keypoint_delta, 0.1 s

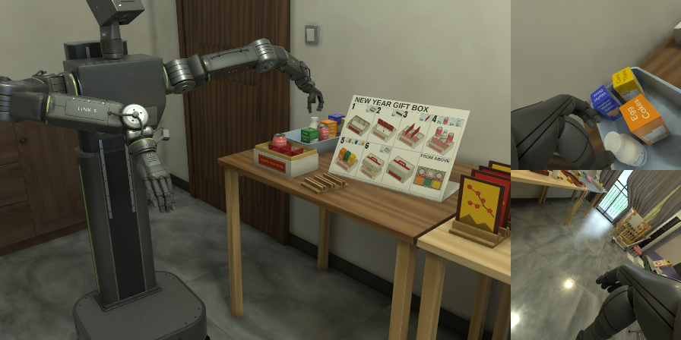R -234 461 1049, 0 100 0, 57 0 -82, 81, tips 13 -10 103, 18 89 104, 3 90 105, -11 90 102, -24 88 86. L 246 479 2025, 0 100 0, -76 0 -65, 42, tips 13 -12 104, 20 -67 105, 6 -67 105, -8 -34 56, -18 -33 51. Base. Camera 1386, -1 35 94, 100 2 0

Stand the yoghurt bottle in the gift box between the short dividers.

R500500500 L501528500498500497505500503t500500500i500499500m500501500r500500500l501499499 B500500500
